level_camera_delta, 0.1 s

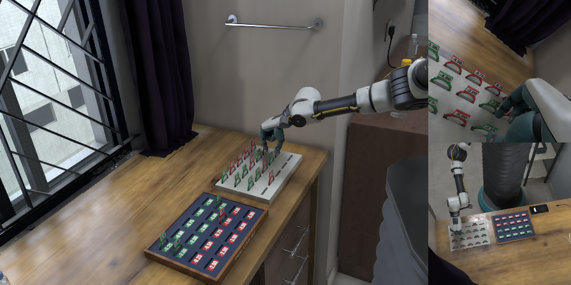R 128 703 1161, -6 100 3, -79 -7 61, 12, tips 15 28 124, 15 66 126, 6 43 74, -10 40 66, -21 39 59. Base. Camera 1531, -4 50 87, 100 9 0

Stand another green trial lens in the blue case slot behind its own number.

R499500500500500500499t500500500i500500500m500500500r500500500l500501499 B500500500
